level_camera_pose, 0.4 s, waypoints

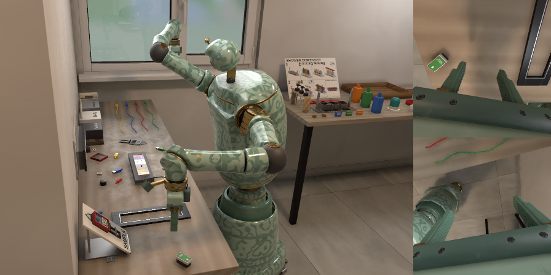R -160 493 2078, 0 100 0, -29 0 96, 110. L -64 710 976, -1 100 0, -6 0 100, 59. Base. Camera 789, 2 40 92, 100 -5 0
R460623769500600500471500596110 L484678494499600500494500600059 B500500500

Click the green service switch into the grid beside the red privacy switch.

L491678475499600500434499575059
